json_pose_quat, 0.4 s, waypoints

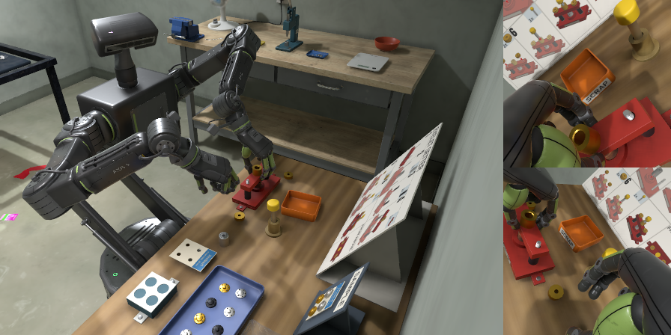R 497 -195 143, -12 13 -98, 76 65 -1, 40, tips 15 19 124, 24 74 125, 6 74 125, -10 40 66, -21 39 60. L 507 -3 72, 1 1 -100, -100 -1 -1, 26, tips 15 -26 124, 23 -67 125, 7 -67 125, -10 -40 63, -21 -39 57. Base. Camera 970 -806 761, -42 70 -59, 86 51 0
{"right": {"position": [0.497, -0.195, 0.143], "rotation": [0.081, -0.420, -0.903, -0.034], "gripper": 0.040, "thumb": [0.015, 0.019, 0.124], "index": [0.024, 0.074, 0.125], "middle": [0.006, 0.074, 0.125], "ring": [-0.010, 0.040, 0.066], "little": [-0.021, 0.039, 0.060]}, "left": {"position": [0.507, -0.003, 0.072], "rotation": [0.008, -0.712, 0.702, 0.000], "gripper": 0.026, "thumb": [0.015, -0.026, 0.124], "index": [0.023, -0.067, 0.125], "middle": [0.007, -0.067, 0.125], "ring": [-0.010, -0.040, 0.063], "little": [-0.021, -0.039, 0.057]}, "base": [0.000, 0.000, 0.000]}

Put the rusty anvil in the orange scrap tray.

{"right": {"position": [0.498, -0.195, 0.143], "rotation": [0.081, -0.420, -0.903, -0.035], "index": [0.023, 0.075, 0.125], "little": [-0.021, 0.039, 0.059]}, "left": {"position": [0.507, -0.004, 0.092], "rotation": [0.007, -0.712, 0.702, 0.000], "gripper": 0.011, "thumb": [0.018, -0.056, 0.113], "index": [0.022, -0.054, 0.121], "middle": [0.006, -0.052, 0.119], "ring": [-0.010, -0.040, 0.059], "little": [-0.021, -0.039, 0.054]}}
